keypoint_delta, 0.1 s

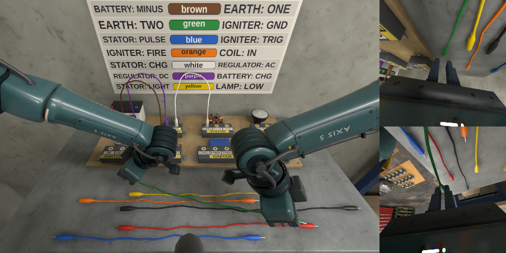R 215 389 167, 55 82 -15, 26 0 97, 10. L -183 432 315, -60 77 22, -34 0 -94, 17. Base. Head 0 40. Camera 474, 0 64 76, 100 0 0

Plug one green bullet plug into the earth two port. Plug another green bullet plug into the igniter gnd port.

R500500500502500510497500491 L500518496501500504503500503 B500500500
